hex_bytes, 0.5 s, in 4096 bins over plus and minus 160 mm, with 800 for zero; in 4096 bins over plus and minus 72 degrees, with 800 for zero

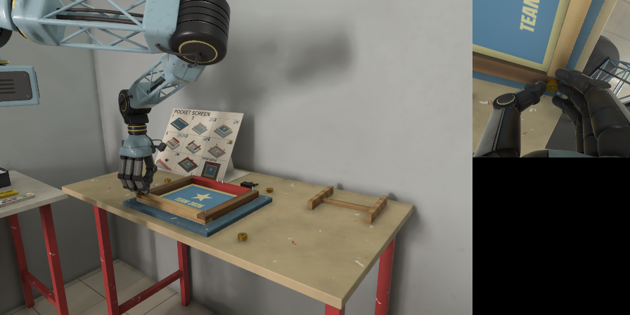R -324 366 1084, -1 100 -3, -41 -3 -91, 19, tips 0 -20 175, 30 15 176, 0 22 178, -30 13 176. Camera 433, -1 25 97, 100 2 0

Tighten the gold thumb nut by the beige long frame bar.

8158107FB8007D6D58FA080080080080080080080080E802800800800
